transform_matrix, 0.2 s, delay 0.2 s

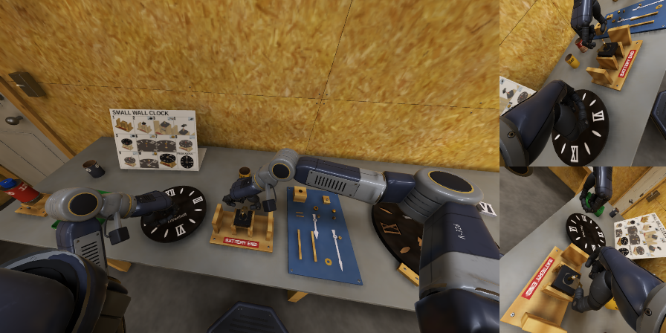R 413 80 135, 1 -2 -100, 1 100 -2, 30, tips 16 16 107, 16 78 107, 6 44 74, -10 40 66, -21 39 59. L 329 304 143, 0 -1 -100, -83 56 0, 0, tips 17 -39 106, 19 -51 108, 6 -44 68, -9 -41 61, -21 -40 55. Base. Camera 114 13 635, 70 10 -70, 15 -99 0
right matrix: -1.000 0.014 0.007 0.413 0.014 1.000 -0.016 0.080 -0.007 -0.016 -1.000 0.135; gripper: 0.030; thumb: 0.016 0.016 0.107; index: 0.016 0.078 0.107; middle: 0.006 0.044 0.074; ring: -0.010 0.040 0.066; little: -0.021 0.039 0.059
left matrix: -0.564 -0.826 -0.003 0.329 -0.825 0.564 -0.008 0.304 0.008 -0.002 -1.000 0.143; gripper: 0.000; thumb: 0.017 -0.039 0.106; index: 0.019 -0.051 0.108; middle: 0.006 -0.044 0.068; ring: -0.009 -0.041 0.061; little: -0.021 -0.040 0.055
base: 0.000 0.000 0.000

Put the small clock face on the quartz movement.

right matrix: -0.996 0.084 -0.017 0.415 0.084 0.996 -0.008 0.085 0.017 -0.010 -1.000 0.148; gripper: 0.023; thumb: 0.017 0.021 0.106; index: 0.017 0.073 0.107; middle: 0.007 0.043 0.074; ring: -0.010 0.040 0.065; little: -0.021 0.039 0.060
left matrix: -0.490 -0.872 -0.012 0.330 -0.871 0.490 -0.024 0.315 0.027 -0.001 -1.000 0.136; gripper: 0.001; thumb: 0.018 -0.042 0.106; index: 0.020 -0.050 0.107; ring: -0.010 -0.041 0.061
